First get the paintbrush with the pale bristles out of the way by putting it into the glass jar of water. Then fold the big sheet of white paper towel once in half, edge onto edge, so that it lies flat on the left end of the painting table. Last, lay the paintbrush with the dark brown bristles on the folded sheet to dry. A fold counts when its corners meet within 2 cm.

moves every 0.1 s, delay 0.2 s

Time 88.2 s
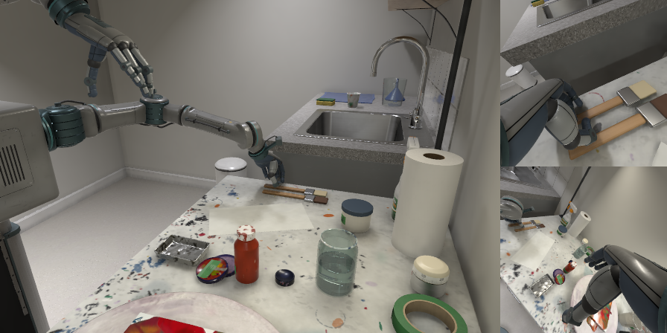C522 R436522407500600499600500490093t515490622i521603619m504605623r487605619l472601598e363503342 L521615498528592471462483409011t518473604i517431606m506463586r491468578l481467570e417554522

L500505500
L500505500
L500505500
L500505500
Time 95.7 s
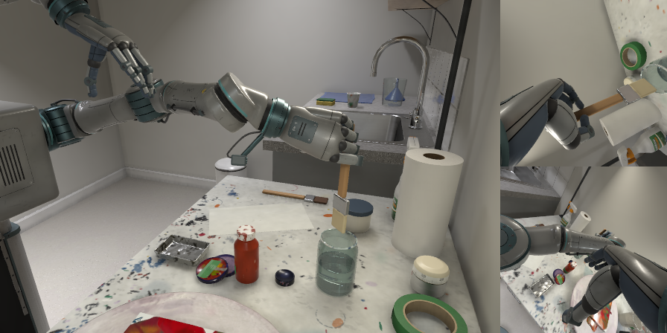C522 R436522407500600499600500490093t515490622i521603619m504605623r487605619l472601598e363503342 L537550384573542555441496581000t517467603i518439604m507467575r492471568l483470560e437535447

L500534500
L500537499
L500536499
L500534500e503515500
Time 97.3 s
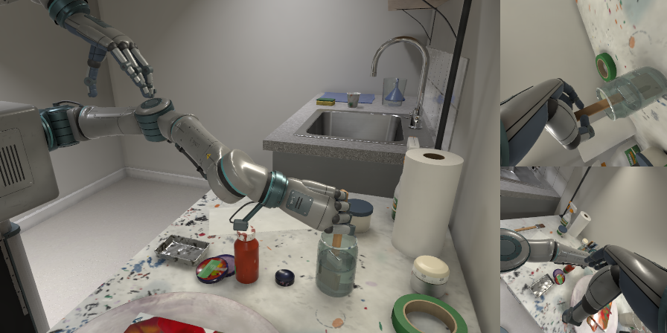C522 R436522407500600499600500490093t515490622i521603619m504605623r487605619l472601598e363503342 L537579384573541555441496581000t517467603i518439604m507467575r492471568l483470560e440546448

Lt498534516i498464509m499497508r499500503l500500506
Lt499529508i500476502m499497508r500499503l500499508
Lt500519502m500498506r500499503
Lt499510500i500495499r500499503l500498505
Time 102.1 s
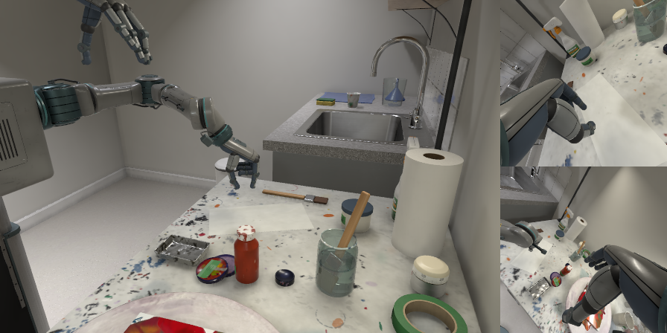C522 R436507407500600499600500490093t515490622i521603619m504605623r487605619l472601598e363489342 L491593453497600500400497492011t516474622i515432623m506464587r492468578l482468570e415538523

R500480500e500480500 Le502481499
R500481500e500481499 Le502482498
R500483500e500482499 L500499500e502484498
R500485500e500484499 Le502486498
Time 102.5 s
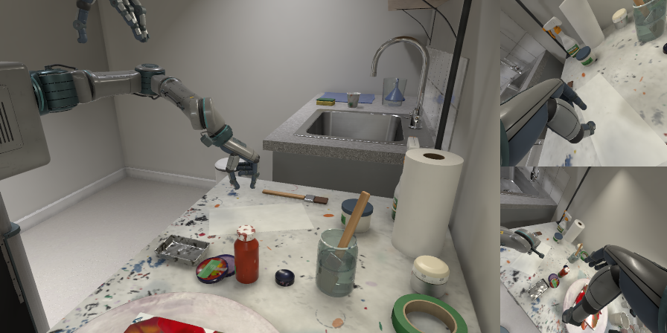C522 R436497407500600499600500490093t515490622i521603619m504605623r487605619l472601598e363480342 L492593453498600500400498492011t516474622i515432623m506464587r492468578l482468570e416530523

R500488500e500487500 Le502488498
R500490500e500490500 Le501491499
R500492500e500492500 L500499500
R500495500e500495500
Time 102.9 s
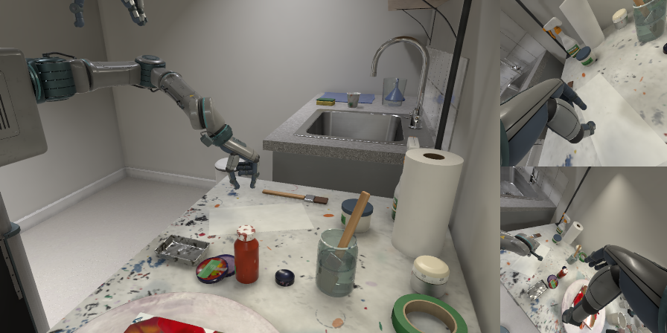C522 R436491407500600499600500490093t515490622i521603619m504605623r487605619l472601598e363472342 L491593453497600500400497492011t516474622i515432623m506464587r492468578l482468570e417523522

hold
hold
hold
R500499500 L500500499
L497502495499502501500
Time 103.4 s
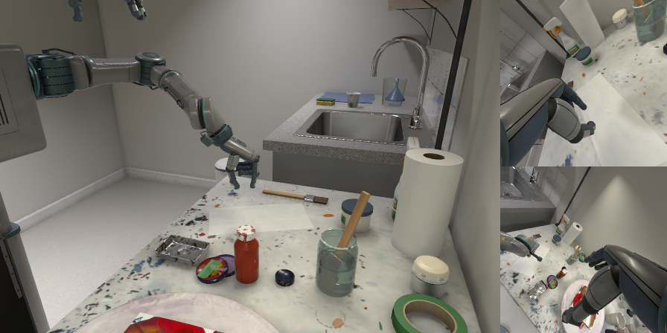C522 R436490407500600499600500490093t515490622i521603619m504605623r487605619l472601598e363470342 L491593453498600500400497492011t516474622i515432623m506464587r492468578l482468570e417522521

L493506488499505504500
L489510480499509506500
L484513474498513507500e510497492
L479515469497516509500e512495489
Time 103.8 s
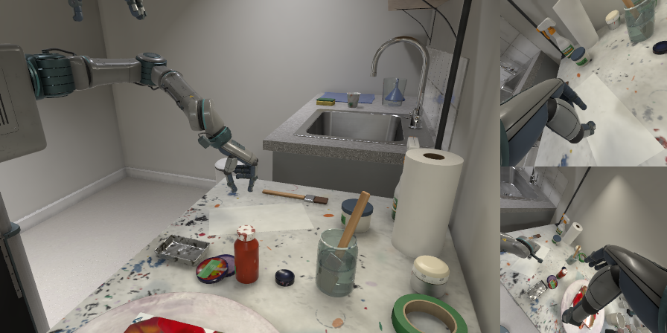C522 R436489407500600499600500490093t515490622i521603619m504605623r487605619l472601598e363470342 L489594450494600499400494497011t516474622i515432623m506464587r492468578l482468570e418522521

Re500500499 L476515465497518510500e514493486
Re500502500 L472516464497520511500e515491483
L471515465496521510500e515488481
L471513468496522509500e515484479
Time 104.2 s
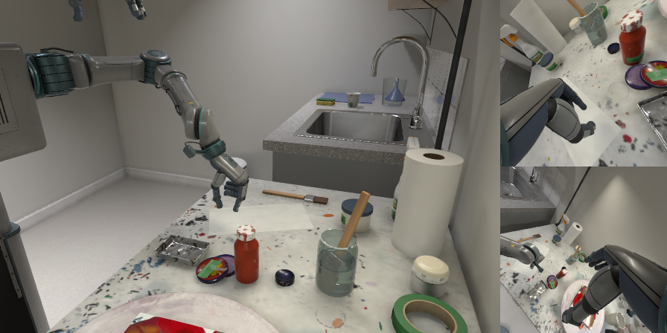C522 R436490407500600499600500490093t515490622i521603619m504605623r487605619l472601598e363470342 L479601436480598499404481522011t516474622i515432623m506464587r492468578l482468570e423520516

L473511473496522508500e514480478
L479508481497520506500e512477477
L487505489497518503500e509473478
L495503496497516500500e507469475
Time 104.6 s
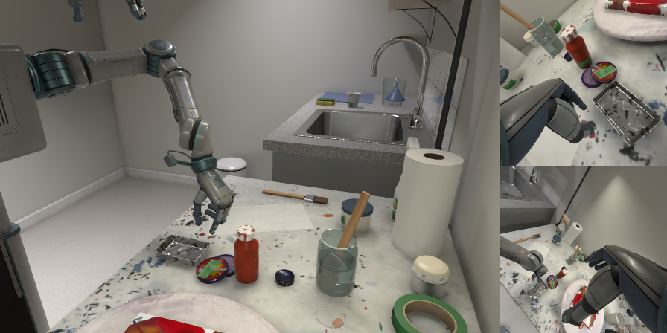C522 R436490407500600499600500490093t515490622i521603619m504605623r487605619l472601598e363470342 L466607423467594503420471553011t516474622i515432623m506464587r492468578l482468570e430513507

L502501502498511499500e504466474
L506500507499504499500e502465470
L507501511499495499500e500465465
L507502514500487500500e498468462
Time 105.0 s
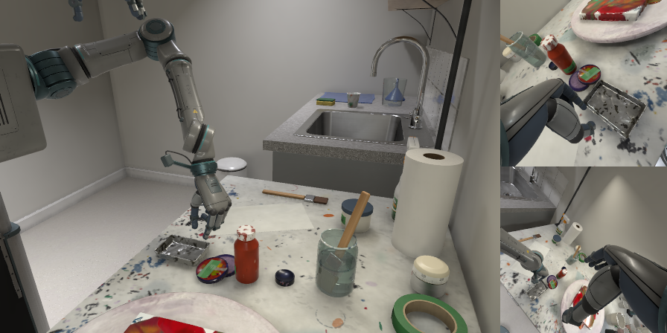C522 R436489407500600499600500490093t515490622i521603619m504605623r487605619l472601598e363470342 L465608422468595506432473568011t516474622i515432623m506464587r492468578l482468570e433500496

L508502516502482501500e497474462
L511501518503480500500e495478463
L515499521504478498500e494481463
L518496524504478495500
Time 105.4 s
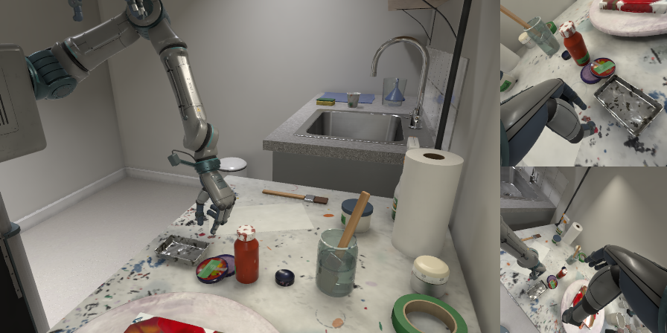C522 R436489407500600499600500490093t515490622i521603619m504605623r487605619l472601598e363470342 L469608429467595501420472553011t516474622i515432623m506464587r492468578l482468570e433487480

L521492525504479493500
L523489526504480492500e491488469
L524487526505482490500e491490473
L523485525505484490500e491492476
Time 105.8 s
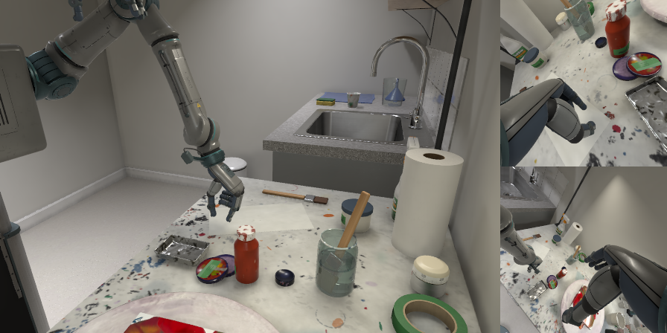C522 R436489407500600499600500490093t515490622i521603619m504605623r487605619l472601598e363470342 L478606439476597496405477522011t516474622i515432623m506464587r492468578l482468570e429479466

L520484522504486491500
L516485518503489491500
L512488514502492493500
L509491510502494495500
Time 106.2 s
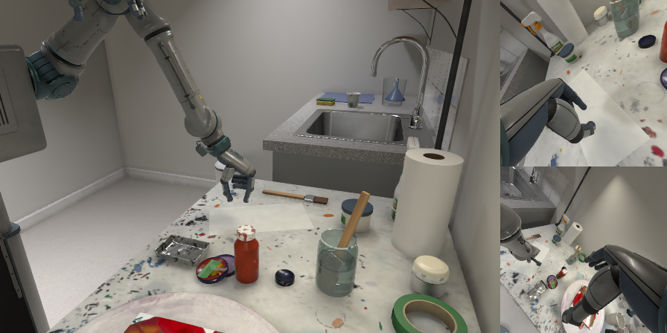C522 R436490407500600499600500490093t515490622i521603619m504605623r487605619l472601598e363470342 L488599450491600498400491499011t516474622i515432623m506464587r492468578l482468570e426475456

L505495505
L501499501
L500500500500500500500
hold
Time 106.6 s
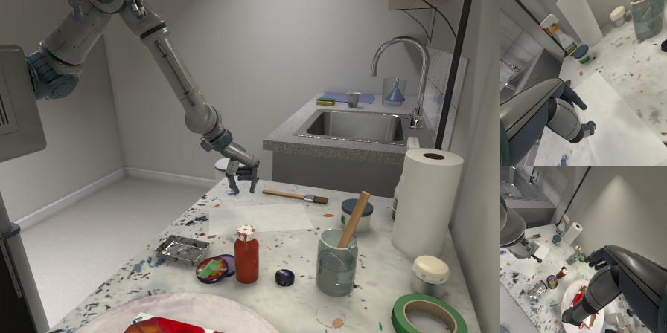C522 R436489407500600499600500490093t515490622i521603619m504605623r487605619l472601598e363470342 L491596453497600500400497492011t516474622i515432623m506464587r492468578l482468570e424474451

hold
L500504500
L502509501
L504517502
L505523503
L505526503
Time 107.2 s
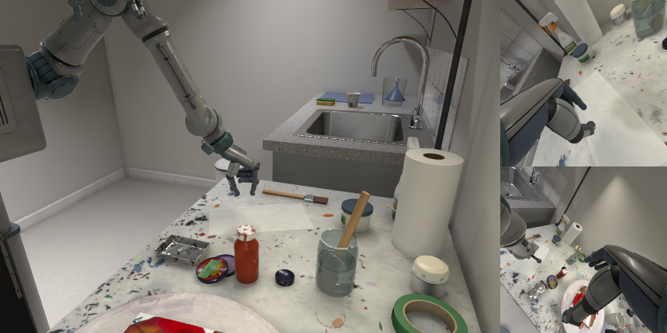C522 R435489407500600499600500490093t515490622i521603619m504605623r487605619l472601598e363470342 L492598454497600500400497492011t516474622i515432623m506464587r492468578l482468570e425476451

L505525503
L505518502e510515504
L503511502e506509504
L501505501e503504501
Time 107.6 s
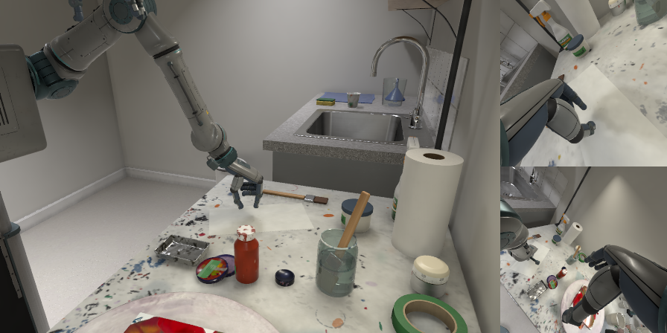C522 R436489407500600499600500490093t515490622i521603619m504605623r487605619l472601598e363470342 L494609455497600500400497492011t516474622i515432623m506464587r492468578l482468570e431484452

Le501502500
hold
hold
L500500500
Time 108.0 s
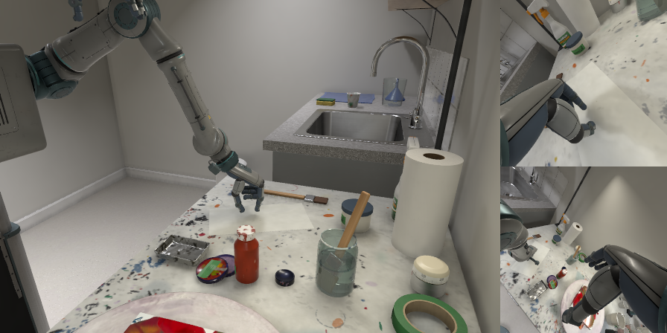C522 R436490407500600499600500490093t515490622i521603619m504605623r487605619l472601598e363470342 L495611455497600500400497492011t516474622i515432623m506464587r492468578l482468570e433487453

L500502500
L500504500
L500504499
L500505499
L500505500
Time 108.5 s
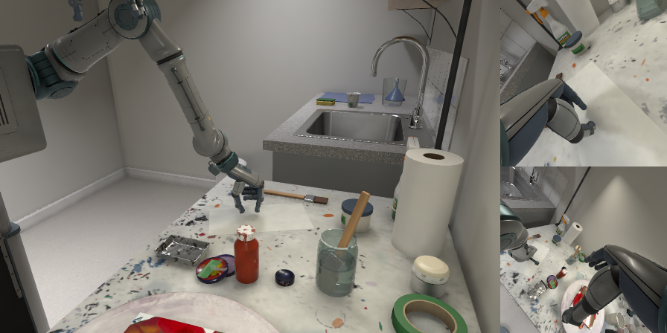C522 R436489407500600499600500490093t515490622i521603619m504605623r487605619l472601598e363470342 L495612455497600500400497492011t516474622i515432623m506464587r492468578l482468570e433487453

L500505501
L500505500
L500505500
L500500500t500497499i500497500
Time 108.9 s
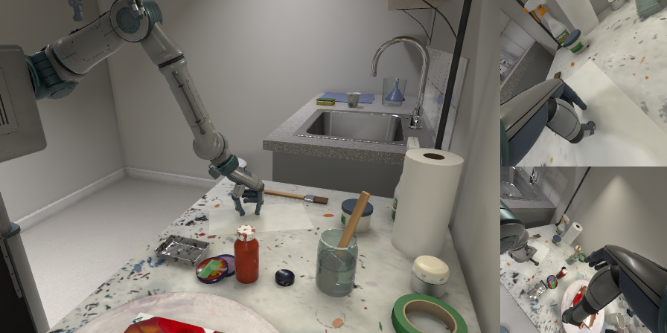C522 R436489407500600499600500490093t515490622i521603619m504605623r487605619l472601598e363470342 L495614455497600500400497492011t516474622i515432623m506464587r492468578l482468570e434489452

Lt500493498i500502500m500500498r500501499l501500499
Lt501489497i501508499m500502496r500501496l502501496
Lt501490497i501510499m500502496
Lt500492498m500502496r500501496l502501496
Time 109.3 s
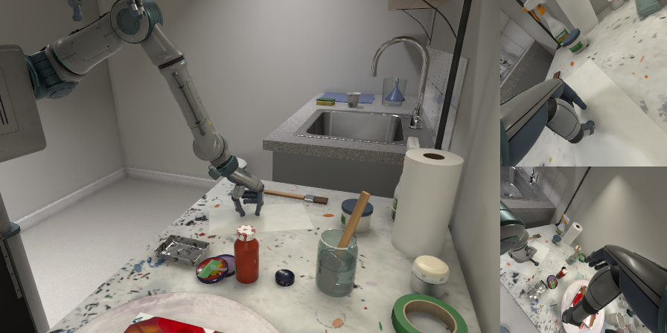C522 R436489407500600499600500490093t515490622i521603619m504605623r487605619l472601598e363470342 L495615455497600500400497492009t515471621i515431623m506464587r492469578l482468570e434490452

Lt500495499i501504499m500502496r500501496l502501496
Lt499511503i499492501m500500499r500500499l501500499
L499501501t499513503i498490501m500497505r500499503l499498505
L496501502m500499503
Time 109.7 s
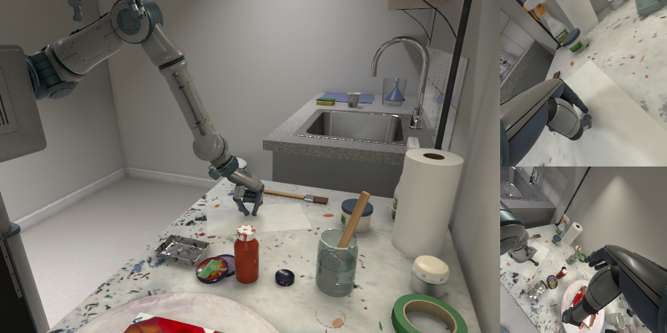C522 R436489407500600499600500490093t515490622i521603619m504605623r487605619l472601598e363470342 L495615455497600500400497492000t516461619i516441622m506466581r492470574l483469565e434490452

L491502504500501500500m500499503r499499503
L485502506500503500500i500497501m500499502
L480502508500504500500r500500501l500500502
L476502510500504500500
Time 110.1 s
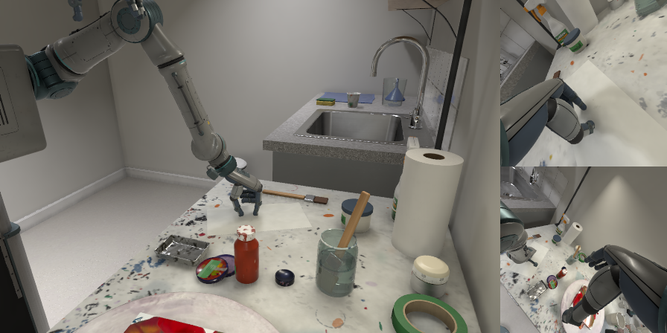C522 R436489407500600499600500490093t515490622i521603619m504605623r487605619l472601598e363470342 L493615456498600500400498492009t515472621i515431623m507465585r492469577l482468569e434489453

L474502510500504501500i500502500
L474502510500504501500t500502501i500503500
L474502510500505501500
L474502510500505501500t500502501i500503500
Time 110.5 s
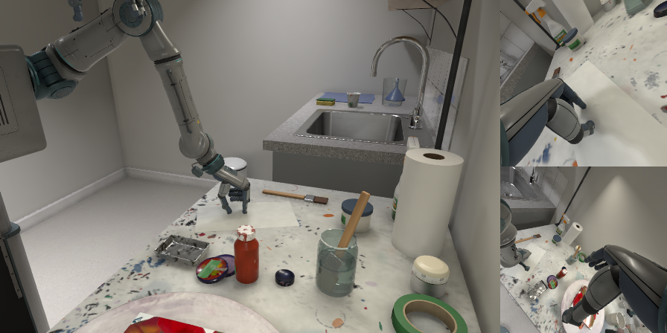C522 R436489407500600499600500491093t515490622i521603619m504605623r487605619l472601598e363470342 L484615460498600500400498498011t515473621i515429623m507464586r492469578l482468570e433486459

L475502510500504501500t500503501
L478502508500504500500
L483502506500503500500t499504501
L488502505500502501500
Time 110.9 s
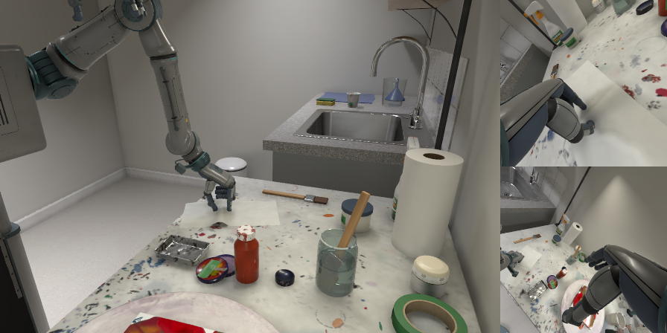C522 R436489407500600499600500490093t515490622i521603619m504605623r487605619l472601598e363470342 L473615464498600500400498505009t515472622i515431623m507464586r492469579l482468570e432483464

L493502503t499505501i500499500
hold
L498502501t499505501
hold
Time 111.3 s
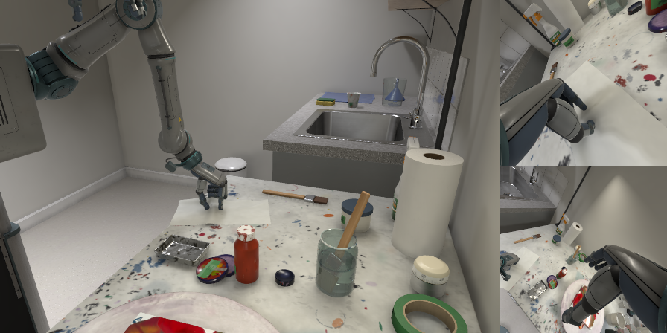C522 R436489407500600499600500490093t515490622i521603619m504605623r487605619l472601598e363470342 L468615466498600500400498508010t515472622i515432623m507464586r492469579l482468570e432483467

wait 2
L500500500t499505501
L500499500500500500500
L499497500500500498500t499503500
L497492500500501495500t500499500
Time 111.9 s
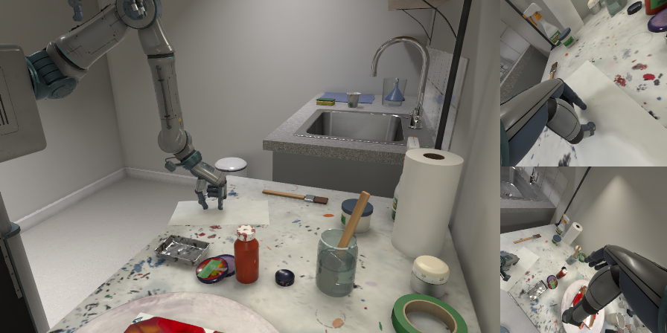C522 R436489407500600499600500490093t515490622i521603619m504605623r487605619l472601598e363470342 L468615466497600500400497508014t515476623i515431623m507464586r492469579l482468570e432482467

L496488500499501491500t500497499
L494489500498502486500t501496499
L492492500497502481500
L490495500497502478500
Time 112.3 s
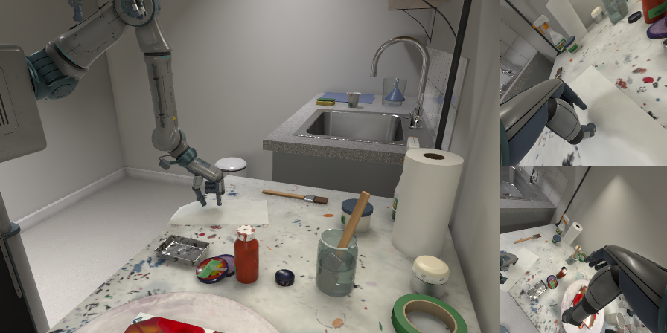C522 R436489407500600499600500490093t515490622i521603619m504605623r487605619l472601598e363470342 L467611466508600499401508509014t515476622i515431623m507464586r492469579l482468570e431481467

L489497500496503475500
L487498500496503474500
L486498500497502475500
L485499500497502478500e513552488
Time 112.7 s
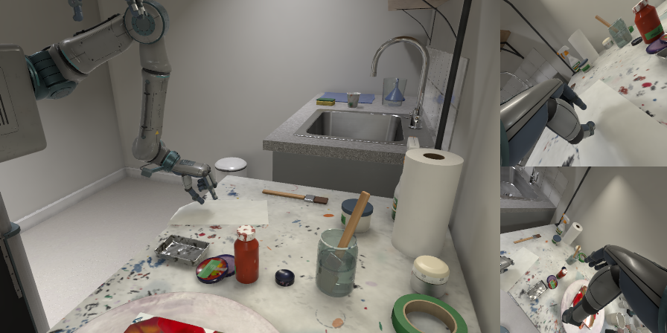C522 R436489407500600499600500490093t515490622i521603619m504605623r487605619l472601598e363470342 L463608465540591493410541512012t515474622i515431623m507464586r492469579l482468570e436490465

L484500500497502482500e508548489
L483501500497502484500e503548477
L483506500498502489500e504535509
L485506499499501493500e502518564
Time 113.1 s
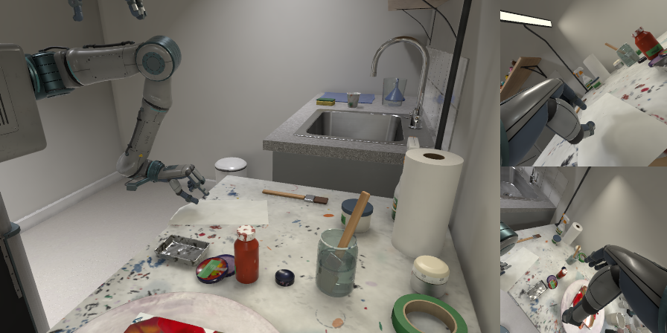C522 R436489407500600499600500490093t515490622i521603619m504605623r487605619l472601598e363470342 L458606465565575488426566513012t515474622i515431623m507464586r492469579l482468570e441511460

L488503499498500493500e495512584
L489500500498500492500
L488500499499501493500
L488500498499502493500
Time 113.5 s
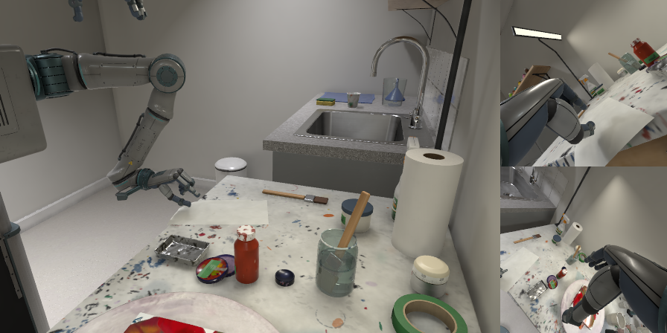C522 R436490408500600499600500491093t515490622i521603619m504605623r487605619l472601598e363471342 L451608465574565486436576511012t515474622i515431623m507464586r492469579l482468570e440523486

L483503498499502494500
L473506498499502494500
L470509499500501495500
L474512501500501497500e473526524
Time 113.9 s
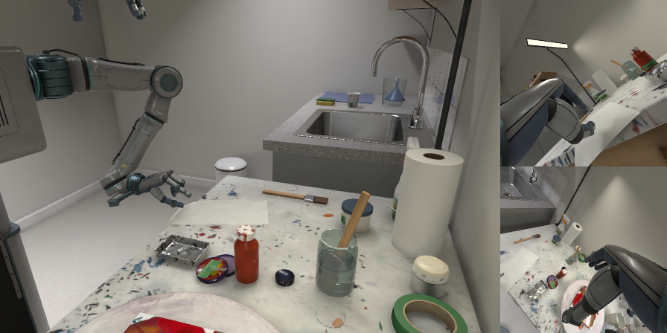C522 R436489407500600499600500490093t515490622i521603619m504605623r487605619l472601598e363471342 L445609463579559485442581511012t515474622i515431623m507464586r492469579l482468570e432529503

L482514499e483520511
L490516499e491517502
L497515499e496512499
L500510500e497508499
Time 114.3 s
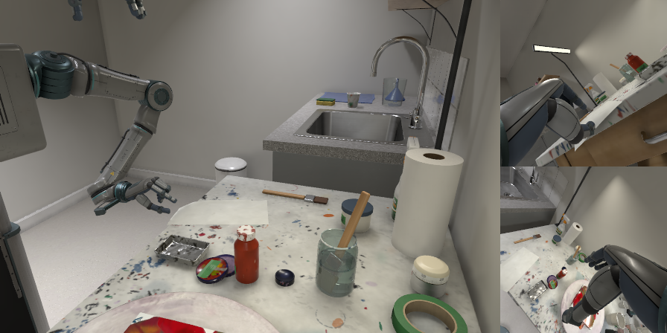C522 R435489407500600499600500491093t515490622i521603619m504605623r487605619l472601598e363470342 L435614463581556484445583511012t515474622i515431623m507464586r492469579l482468570e421541514

L500505500
L500502500
hold
hold
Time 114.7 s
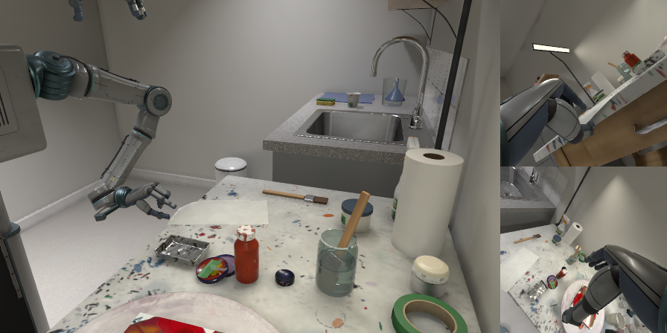C522 R436489407500600499600500490093t515490622i521603619m504605623r487605619l472601598e363470342 L435618463581556484445583511012t515474622i515431623m507464586r492469579l482468570e419545514

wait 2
L501501500
L503502500501500499500e497501502
L504503499e497501503
L505503499e499500501
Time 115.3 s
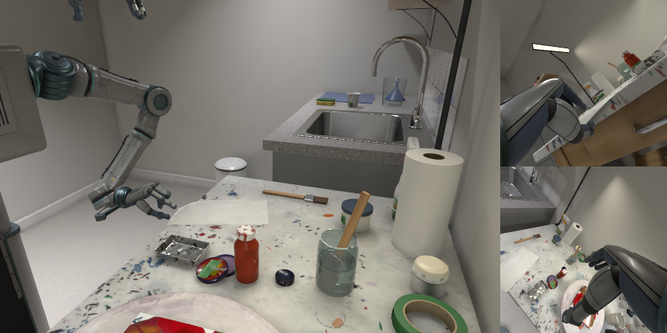C522 R436489407500600499600500490093t515490622i521603619m504605623r487605619l472601598e363470342 L435618463581556484445583511012t515474622i515431623m507464586r492469579l482468570e419545513

L506502498500501500500e501499500
L507501498e501498500
L507501499e500498501
L505500499
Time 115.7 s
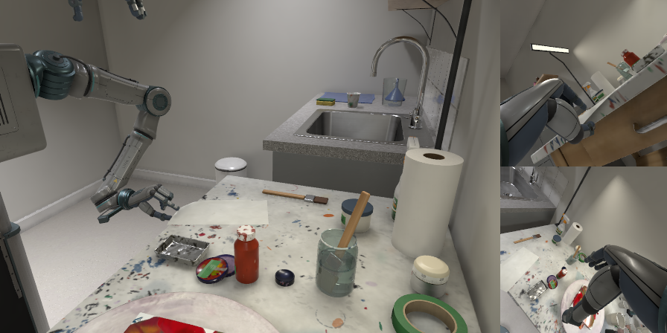C522 R436489407500600499600500490093t515490622i521603619m504605623r487605619l472601598e363470342 L437619463582556484446583512012t515474622i515431623m507464586r492469579l482468570e419545514

L502500499
hold
hold
Lt500496500i501507499
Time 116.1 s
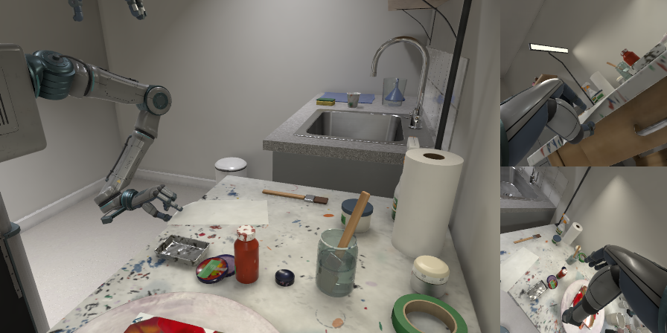C522 R436489407500600499600500490093t515490622i521603619m504605623r487605619l472601598e363470342 L439619462582555484446583512012t515474622i515431623m507464586r492469579l482468570e419545514

hold
L500499500t500496500
L500498500t500496500i499500500
L500497501499500501500i500498500
L500497501t500496500i500499500
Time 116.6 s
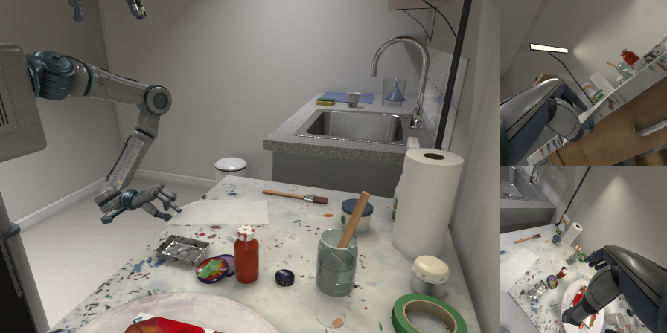C522 R436489407500600499600500490093t515490622i521603619m504605623r487605619l472601598e363470342 L439619462582556484446583512005t515470622i516437622m507464586r492469579l482468570e419545514

L501498500t500496500
L500498500t500496500i500499500
L500498500t500496500
Li500498500
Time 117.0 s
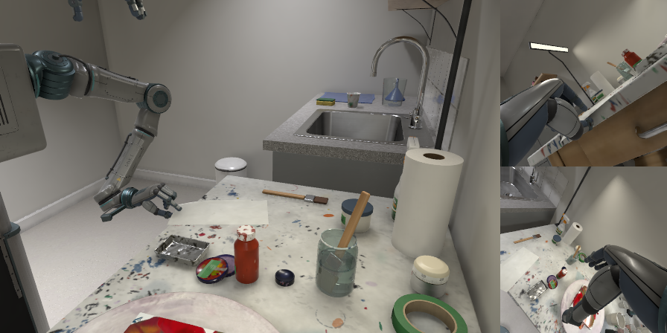C522 R436489407500600499600500490093t515490622i521603619m504605623r487605619l472601598e363470342 L440618462581556483445583511001t515466622i516436622m507464586r492469579l482468570e419544515

Lt500497500
L500500500500499500500t499497500i499495501
Lt499497500i499493501
Lt500496500
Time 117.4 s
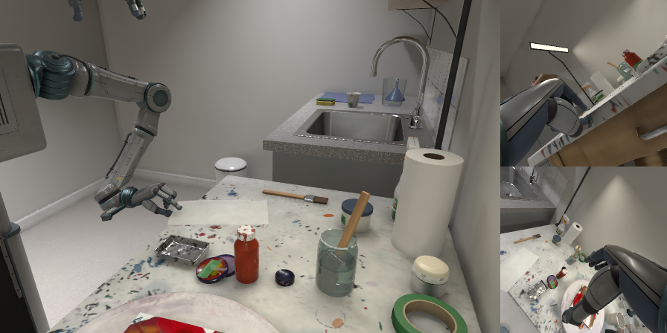C522 R436489407500600499600500490093t515490622i521603619m504605623r487605619l472601598e363470342 L440617462581556483445583511000t516462622i516434622m507464587r492469579l482468570e419543515

Lt500496500
Lt500499499i501505499
Lt500495498i501511499m500501498r500501498l501500499
Lt500495499i501507499m500501500r500500499l501500500
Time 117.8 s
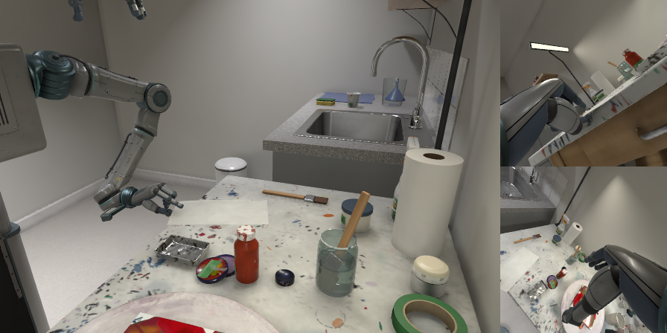C522 R436489407500600499600500490093t515490622i521603619m504605623r487605619l472601598e363470342 L440617462581556484445583511000t515460623i515428623m506463587r492469579l482468570e419543515

Lt500497500i500502500l500500501
Li500501500
Lt499496499i499500500
Lt499495499i500503499
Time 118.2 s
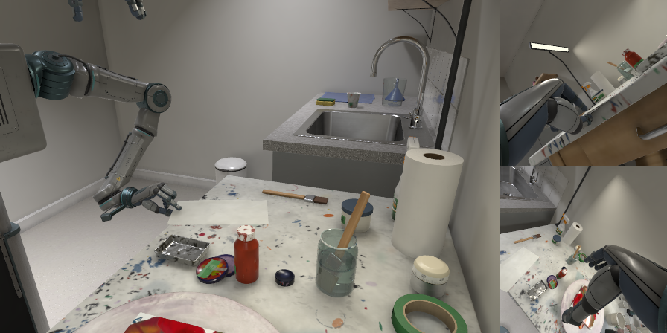C522 R436489407500600499600500490093t515490622i521603619m504605623r487605619l472601598e363470342 L440617462581556484445583511000t516459623i516436622m506463587r492469578l482468570e419543515

Lt499494499i501504499
Li500501500
Lt499494499i499496501
Lt499493499i499497501
Lt499498498i500503499
Lt499498498
Li500501500
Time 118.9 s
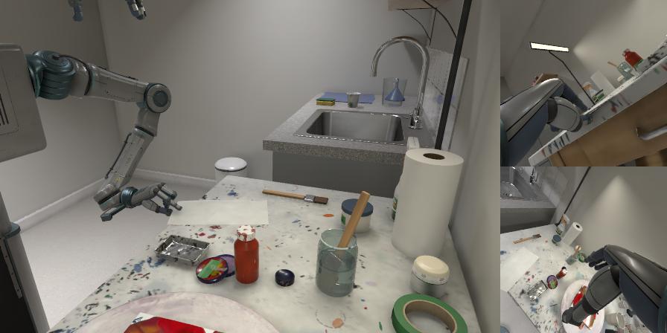C522 R436489407500600499600500490093t515490622i521603619m504605623r487605619l472601598e363470342 L440617462581556484445583511000t516459624i516436622m506462588r492468578l482468571e419543515

Lt499498499i499496501
Lt499499499
Li500503499
Li501504499
Lt499499500i500501500
Li499496501
Lt499499500
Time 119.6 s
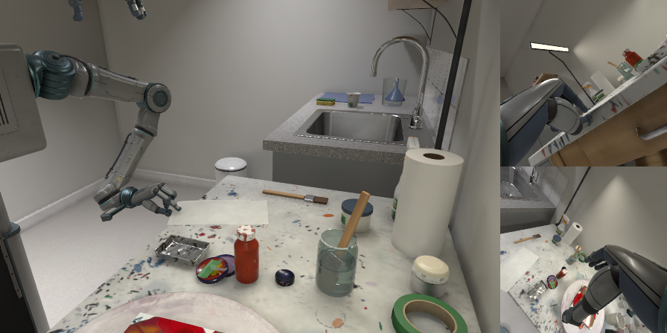C522 R436489407500600499600500490093t515490622i521603619m504605623r487605619l472601598e363470342 L440617462581556484445583511000t516461623i516439622m506463587r492468578l482468571e419543515

Lt499499499i500503499
hold
Li500501500
Li499496501
Lt499500500
Li501503500
Li501504499
Li501505499
Li501505499
